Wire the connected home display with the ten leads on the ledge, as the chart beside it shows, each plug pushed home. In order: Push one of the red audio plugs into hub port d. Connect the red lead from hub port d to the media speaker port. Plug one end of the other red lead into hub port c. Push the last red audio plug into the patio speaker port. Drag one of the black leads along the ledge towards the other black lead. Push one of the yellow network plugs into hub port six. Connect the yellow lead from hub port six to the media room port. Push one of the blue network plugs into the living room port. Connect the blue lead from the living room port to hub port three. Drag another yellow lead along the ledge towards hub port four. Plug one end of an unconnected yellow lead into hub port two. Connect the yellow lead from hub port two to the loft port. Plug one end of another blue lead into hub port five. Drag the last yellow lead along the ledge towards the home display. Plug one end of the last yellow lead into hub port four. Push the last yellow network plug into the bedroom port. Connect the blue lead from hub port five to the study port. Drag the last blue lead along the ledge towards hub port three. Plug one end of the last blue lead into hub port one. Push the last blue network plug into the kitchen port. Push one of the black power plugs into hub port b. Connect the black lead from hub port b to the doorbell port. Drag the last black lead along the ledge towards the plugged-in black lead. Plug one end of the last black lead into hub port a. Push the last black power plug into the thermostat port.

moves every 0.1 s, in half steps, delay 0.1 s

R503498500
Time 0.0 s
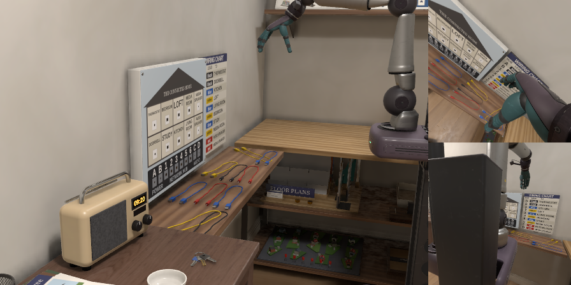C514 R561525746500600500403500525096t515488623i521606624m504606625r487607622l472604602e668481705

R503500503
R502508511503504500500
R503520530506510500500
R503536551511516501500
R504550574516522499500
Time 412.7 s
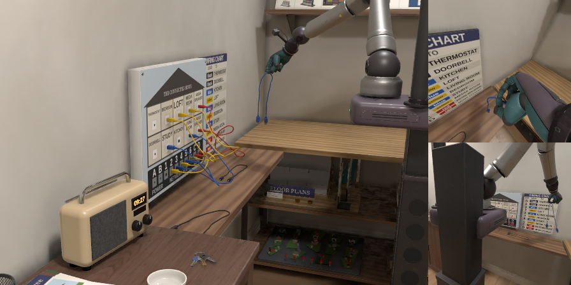C514 R561556812454589491481501598000t518538607i520551608m506545566r490542559l479541553e656470744

hold
hold
hold
hold
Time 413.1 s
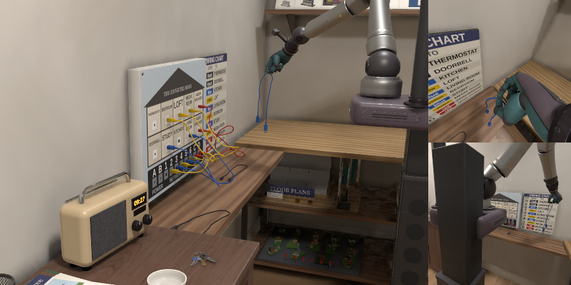C514 R561556812454589491481501598000t518538607i520551608m506545566r490542559l479541553e656470744

hold
hold
hold
hold
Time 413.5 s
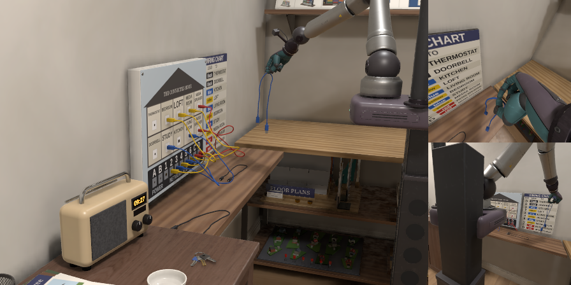C514 R561556812454589491481501598000t518538607i520551608m506545566r490542559l479541553e656470744

hold
hold
hold
hold
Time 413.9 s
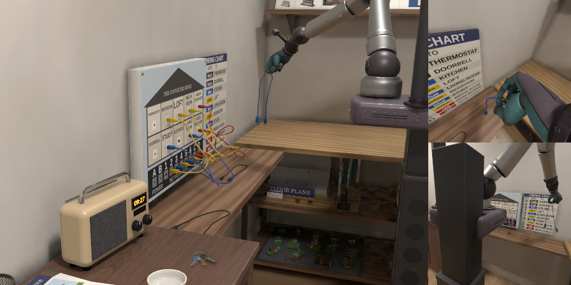C514 R561556812454589491481501598000t518538607i520551608m506545566r490542559l479541553e656470744

hold
hold
hold
hold
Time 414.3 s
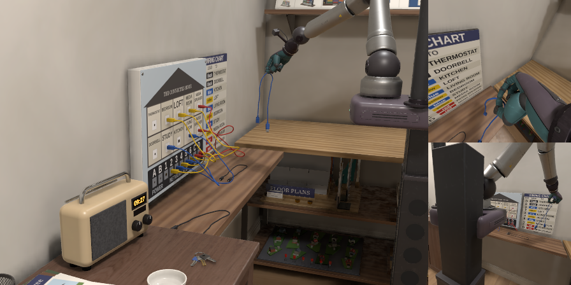C514 R561556812454589491481501598000t518538607i520551608m506545566r490542559l479541553e656470744

hold
hold
hold
hold
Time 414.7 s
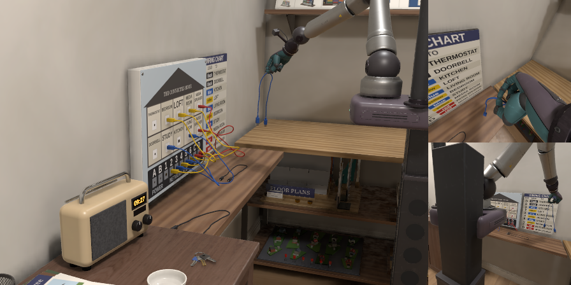C514 R561556812454589491481501598000t518538607i520551608m506545566r490542559l479541553e656470744

hold
hold
hold
hold
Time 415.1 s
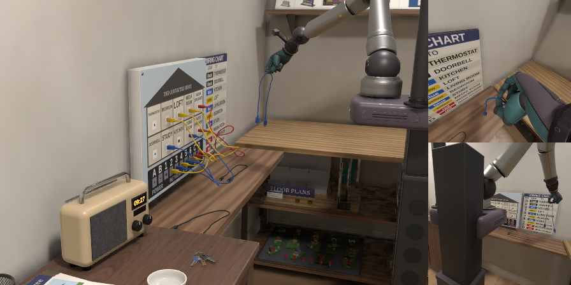C514 R561556812454589491481501598000t518538607i520551608m506545566r490542559l479541553e656470744

hold
hold
hold
hold
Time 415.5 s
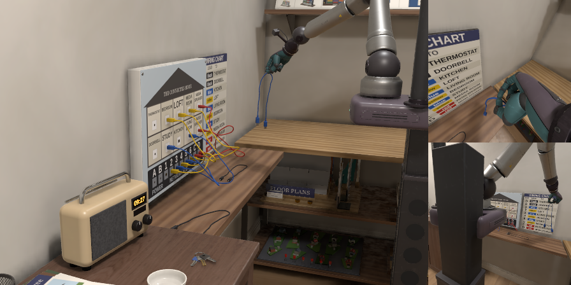C514 R561556812454589491481501598000t518538607i520551608m506545566r490542559l479541553e656470744

hold
hold
hold
hold
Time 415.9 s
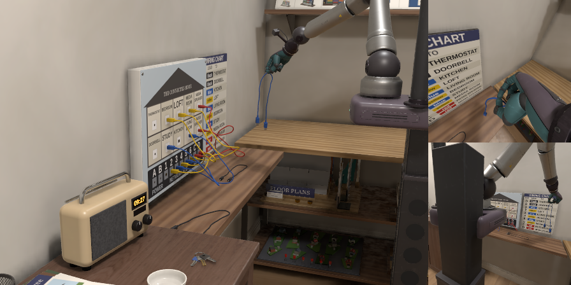C514 R561556812454589491481501598000t518538607i520551608m506545566r490542559l479541553e656470744

hold
hold
hold
hold
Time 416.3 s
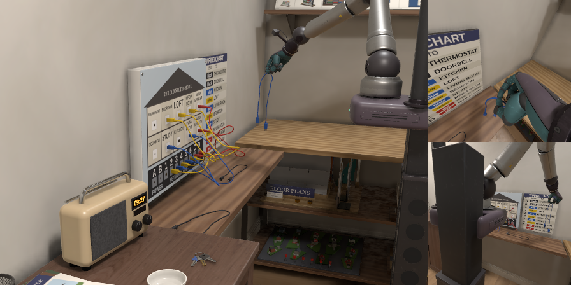C514 R561556812454589491481501598000t518538607i520551608m506545566r490542559l479541553e656470744

hold
hold
hold
hold
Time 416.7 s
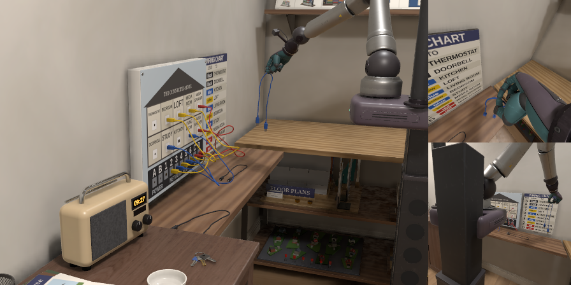C514 R561556812454589491481501598000t518538607i520551608m506545566r490542559l479541553e656470744

B499505500
B498516500
B497530500
B496543500
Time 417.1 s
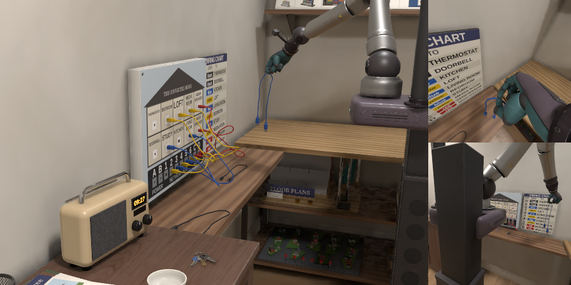C514 R561556809454588490481501598000t518538607i520551608m506545566r490542559l479541553e655470738

B495553500
B495560500
B494564500
B494564500
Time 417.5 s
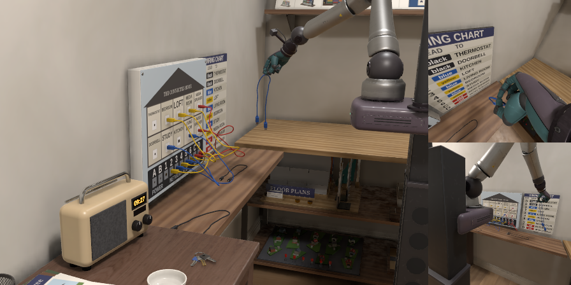C514 R555556785454589491481500598000t518538607i520551608m506545566r490542559l479541553e649470715

B494562500
B494557500
B495549500
B496538500
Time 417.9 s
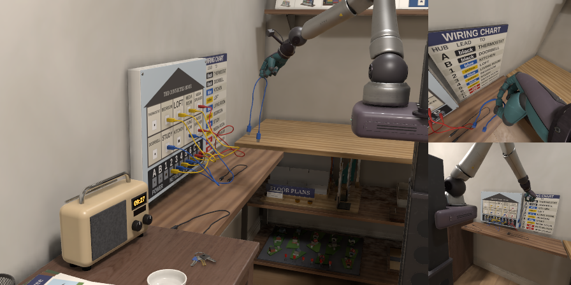C514 R549556760454589491481500598000t518538607i520551608m506545566r490542559l479541553e644470691

B498526500
B499512500
hold
hold
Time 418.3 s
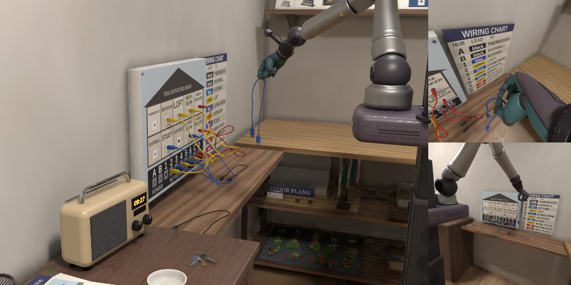C514 R547556751454589491481500598000t518538607i520551608m506545566r490542559l479541553e642470684

hold
hold
R500496494
hold
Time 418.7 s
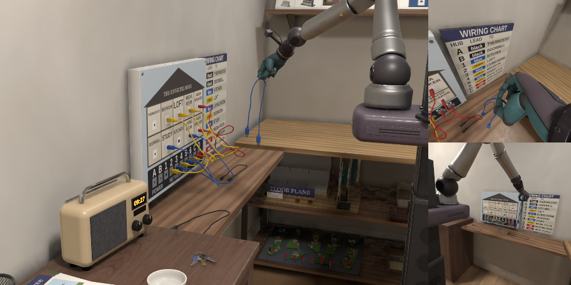C514 R547556752454588491481501598000t518538607i520551608m506545566r490542559l479541553e642470685

hold
hold
hold
hold
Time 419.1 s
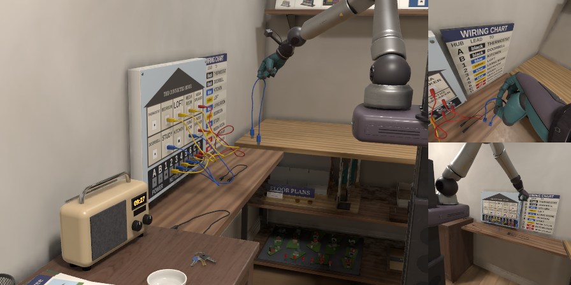C514 R547556752454589491481501598000t518538607i520551608m506545566r490542559l479541553e642470685

hold
hold
R505496488
R508494479501500499500
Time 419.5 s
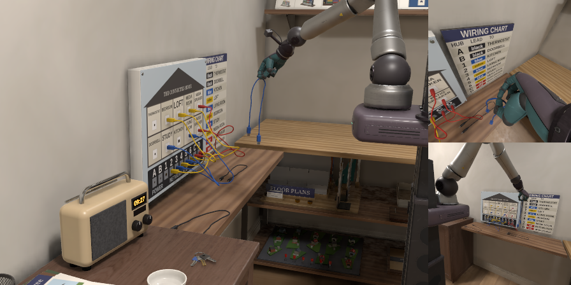C514 R547556752454589491481501598000t518538607i520551608m506545566r490542559l479541553e642470684

R512490465
R514488453502498496500
R515486439502496496500
R516484424502496493500
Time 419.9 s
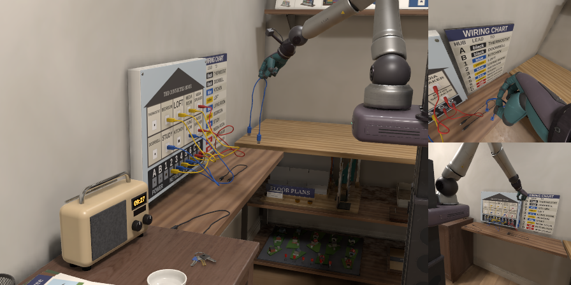C514 R549554745456589491480500598000t518538607i520551608m506545566r490542559l479541553e642465679

R514484410502494493500
R513482397500494492500
R511482383500492492500
R507482373502490490500i500496498
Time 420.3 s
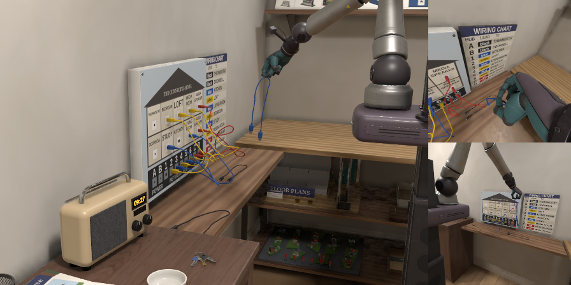C514 R551552731459591491478500597000t518538607i520551608m506545566r490542559l479541553e642458666

R499484364502488490500t500506497m500500499r500500499e492458398
R492486362501488489500i501495497r500501498l500501499e489466400
R484488362499488490500t501507496i501494497m500500498e486472406
R477492363499488490500t501508495i501494496m500500498r500501498l500501499e487480413
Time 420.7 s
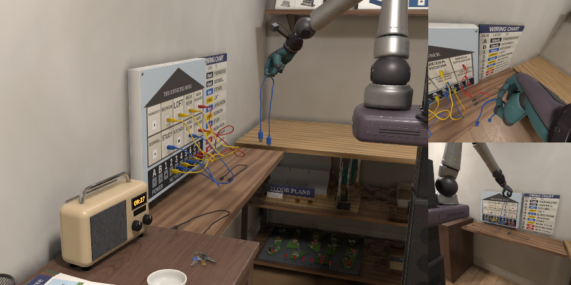C514 R550549709465593490472500596000t517538607i520551608m507545565r490543558l479541552e640451649

R470494364498488491500t501509495i501493496e485484423
R463496365496488493500l500500499e484490431
R457496367495488494500e483494445
R454498370495490494500
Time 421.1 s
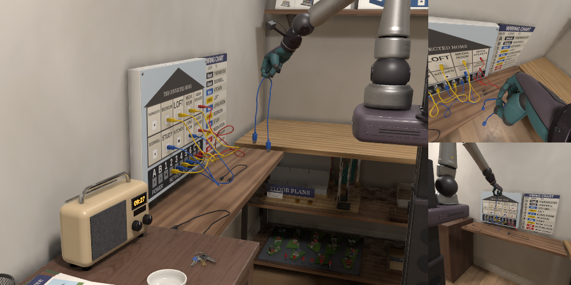C514 R544548686471595487466503594000t517538607i519551608m507545563r490543556l478542551e637449636

R449498371495492497500
R448498372493496498500
R442498375493498501500
R441500376494500502500
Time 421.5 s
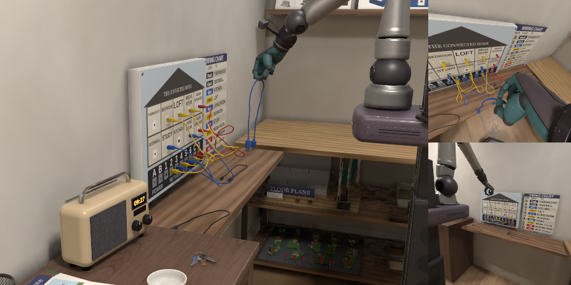C514 R534548662473595482462507592000t517538607i519551608m507545563r490543556l478542551e634449637

R436502377493502504500
R433502380493506507500t501507496i501495497
R429502381491508511500t501505497i501497498
R426504384491510514500m500500501r500499501l501500501
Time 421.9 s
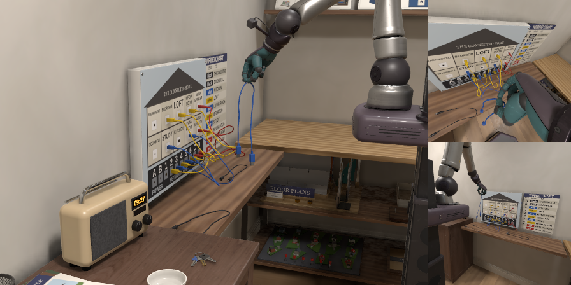C514 R524548644470593480464509593000t517538607i519551608m507545563r490543556l478542551e622452649

R423504386491514514500m500500502
R419506390492516515500r500499502l501499502
R414508394492516515500
R409510401492518518500
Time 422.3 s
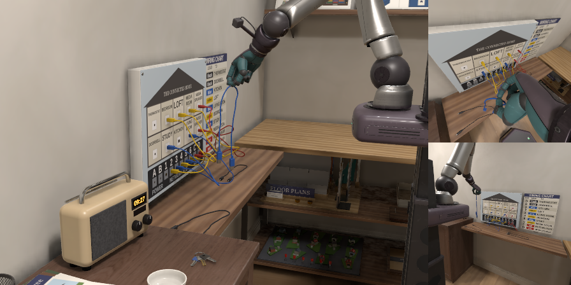C514 R508549623460589478471511595000t518538607i520552608m507545565r490542558l479541553e602459652

R405512408493518519500
R400514415495520521500m500500501
R395518422496520520500
R392524430497522521500
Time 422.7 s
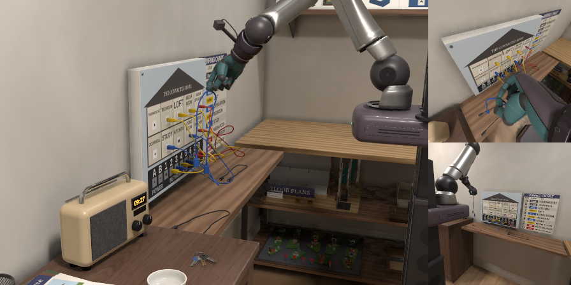C514 R492551610450584480480512597000t518538607i520552608m507545566r490542558l479541553e582468646

R390530437499522520500i500496498
R391538444500524521500t500506496i500495497m500500499r500500499l500501499
R398548454500524521500t501507496i501494497m500500498r500501498
R407560462502526520500t501508496
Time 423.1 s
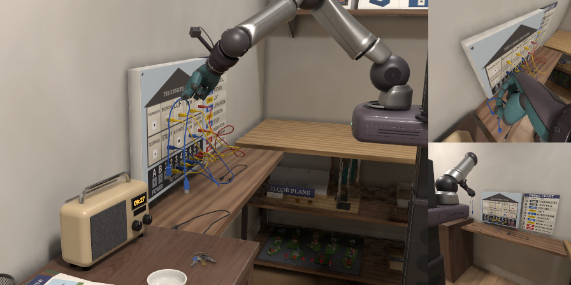C514 R470558599438577488493510599000t517538607i519551608m507545565r490542558l479541552e566483633

R421572474502524517500t501509495i501493496m500500498l500500499
R433580485503522513500
R449590500504520507500r499500499
R464596511503518503500
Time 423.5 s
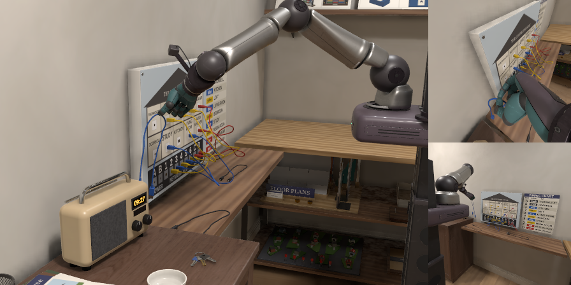C514 R458569595431573497504508600000t517538607i519551608m507545563r490543557l478541551e556500621

R482602524502516496500t501508495l500501500
R498606537500512492500t501505497i501496498
R513608550501508486500m500500501r500500501l501500501
R523606562501504483500m500500502
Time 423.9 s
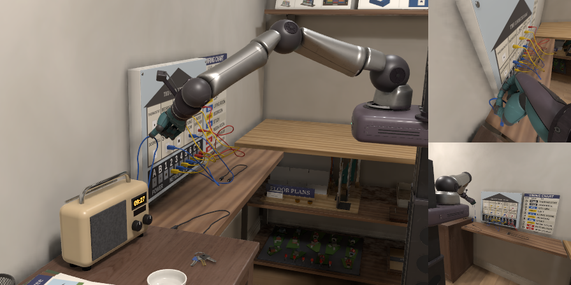C514 R455586600433575504513507599000t517538607i519551608m507545563r489543556l478542551e551513619

R534602574500502479500r500499502
R541598582499498474500l500499501
R546592590497496473500m500500501
R547586595499496474500
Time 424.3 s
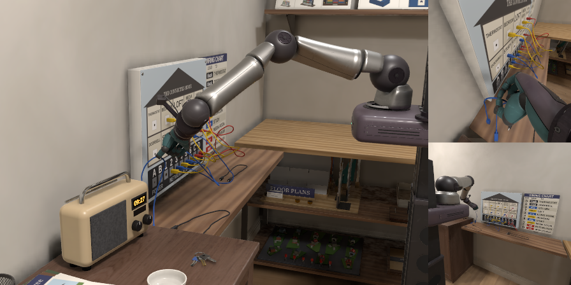C514 R460604612443582504515505599000t518538607i520551608m507545565r490542558l478541552e550517627

R549582601499496474500
R552580601500496476500
R552576604498496477500
R552572604498496477500
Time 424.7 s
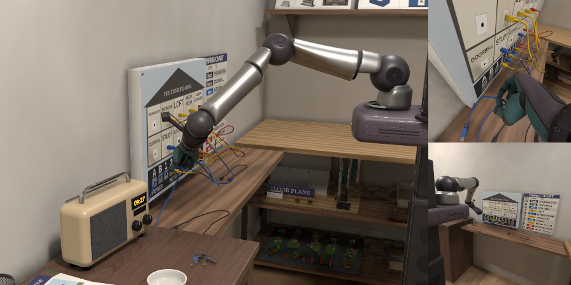C514 R469619628456590502513504599000t518538607i520551608m507545566r490542558l478541553e550520639

R552570604498496477500
R552570601500496476500
R550570598501496477500
R547568595501494477500
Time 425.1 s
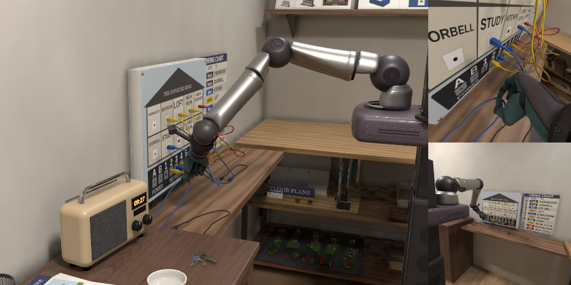C514 R478631645468595501511503599000t518538607i520551608m507545566r490542558l478541553e551524650

R544568589500494479500
R542564583500496479500
R538560573501496480500
R534554566502496482500
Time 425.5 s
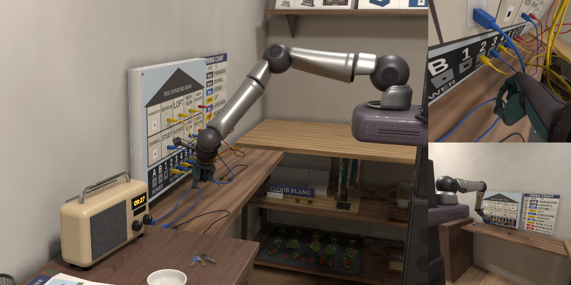C514 R486643659480598500509502600000t518538607i520551608m507545566r490542558l478541553e553530657

R529550554501496483500
R523542547501498486500
R519536537501498489500
R515528529500498492500
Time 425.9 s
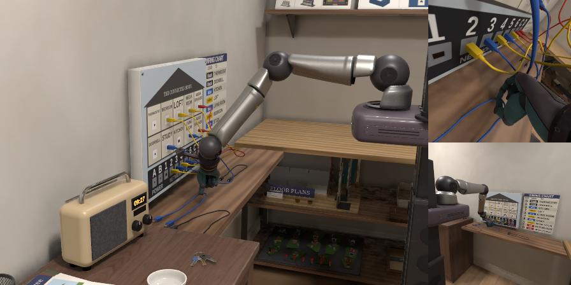C514 R491651668490600500507501600000t518538607i520551608m507545566r490542558l478541553e554536660

R513522521502498493500
R509514516500498494500
R505508509
hold
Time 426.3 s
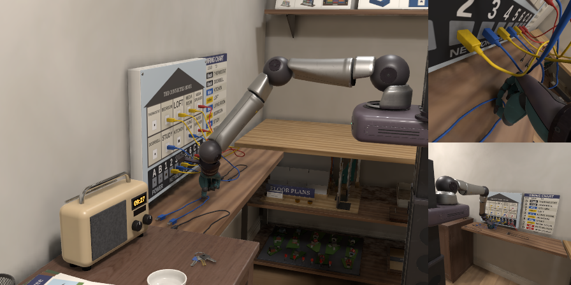C514 R493655672495600501506500600000t518538607i520551608m507545566r490542558l478541553e554539661

hold
hold
hold
hold
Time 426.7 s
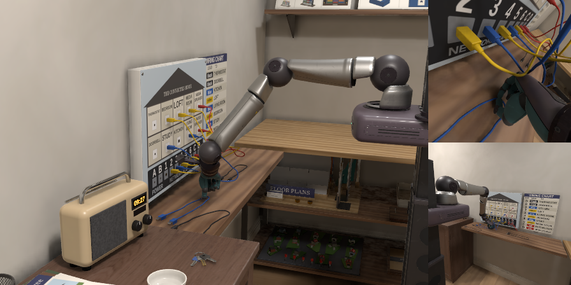C514 R493656672495600500505500600000t518538607i520551608m507545566r490542558l478541553e554539661

R503500503
hold
hold
R503498503
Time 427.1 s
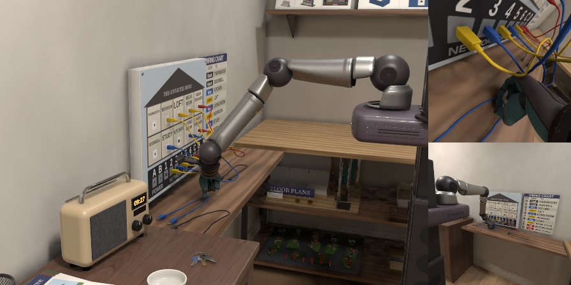C514 R493656672495600500505500600000t518538607i520551608m507545566r490542558l478541553e554539661

hold
Rt500502498i500500499m500499502r500500502l501500502
Rt500495499i499508499m500499505r501498503l500500503
Rt500490500i498514500m500500506r500499507l500499503
Rt500489501i498513500m500500503r500499505
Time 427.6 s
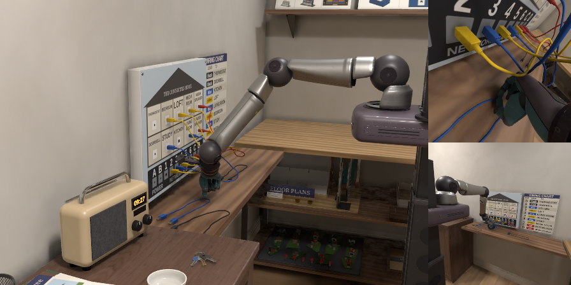C514 R493656672495600501505500600002t518534606i519559607m507544570r490540562l478540555e554539661

Rm500500502r500500504l500500502
Rt500497500m500500503r500500502l501500502
hold
Rt499496499i499505500l500500502
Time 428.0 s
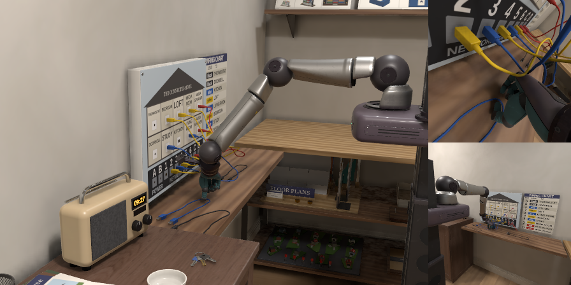C514 R493656672495600500505500600013t518527607i517566608m507544574r490540566l479540558e554539661

R499498496t498486504i498516505l500500501
R498496491t496481512i498517511l500500501
R495492486t497485511
R494488484i500507506l501499501
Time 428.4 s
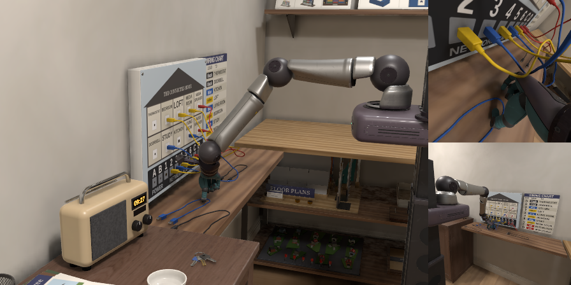C514 R492654671495600501505500600036t514513617i515584618m507544574r490540566l478540559e554538660

R494490478t500494502i500504503
R493484480t501493501i500502501
R494476481
R494468484t501499500
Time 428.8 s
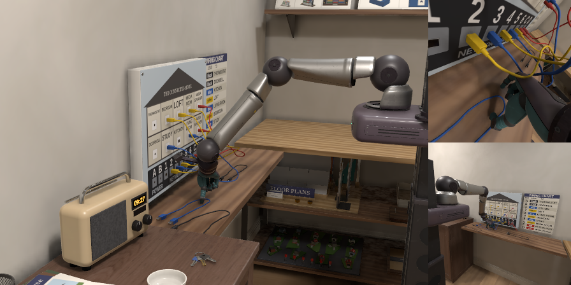C514 R490652668495600500506500600045t515506618i515587620m507544574r490540566l479539560e553537659

R494462484
R495456486t500502500
R495450486t500501500
R495446486
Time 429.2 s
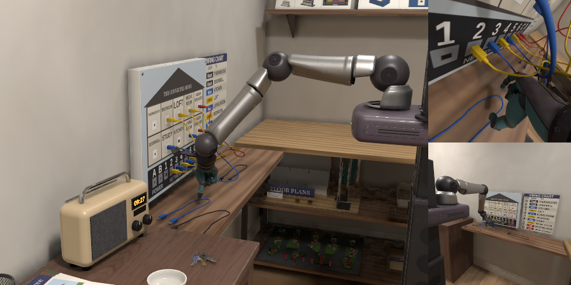C514 R489646665495600500505500600043t515507618i515587620m507544574r490540566l479539560e553533658

R494450487
R496460490
R499474496
R501486499
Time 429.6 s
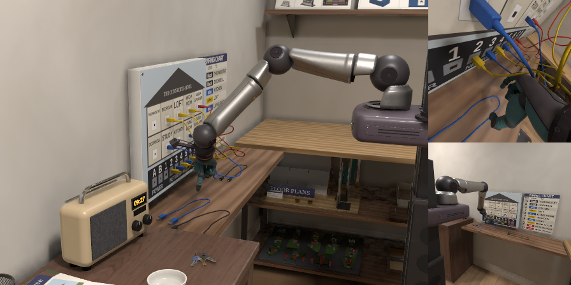C514 R488639663495600500505500600043t515507618i515587620m507544574r490540566l479539560e553528658

hold
hold
hold
hold
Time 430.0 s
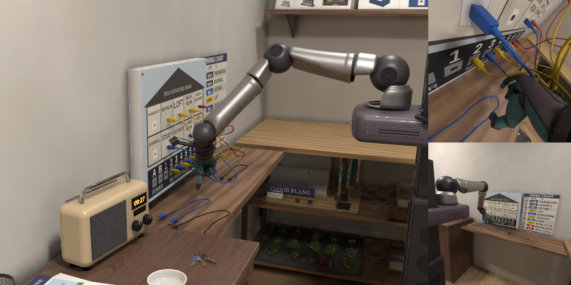C514 R488638663495600500505500600043t515507618i515587620m507544574r490540566l479539560e554527658

hold
hold
R498498489
R493498474
